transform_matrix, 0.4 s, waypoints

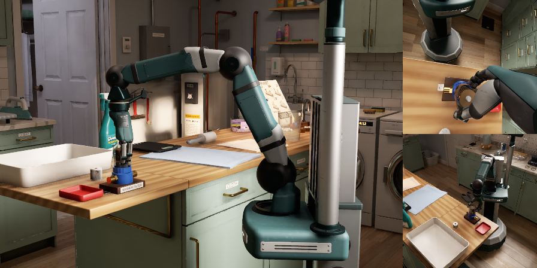R 532 -115 123, 22 -56 -80, -29 74 -60, 67, tips 16 5 125, 22 86 125, 5 88 125. Base. Camera 186 1521 425, 6 -99 -15, -100 -6 0
matrix: -0.930 -0.293 0.223 0.532 -0.369 0.742 -0.560 -0.115 -0.001 -0.603 -0.798 0.123; gripper: 0.067; thumb: 0.016 0.005 0.125; index: 0.022 0.086 0.125; middle: 0.005 0.088 0.125
base: 0.000 0.000 0.000

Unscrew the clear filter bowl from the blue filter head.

matrix: -0.425 -0.726 0.541 0.533 -0.905 0.339 -0.256 -0.118 0.003 -0.599 -0.801 0.122; gripper: 0.052; thumb: 0.014 0.028 0.123; index: 0.021 0.071 0.124; middle: 0.005 0.076 0.124
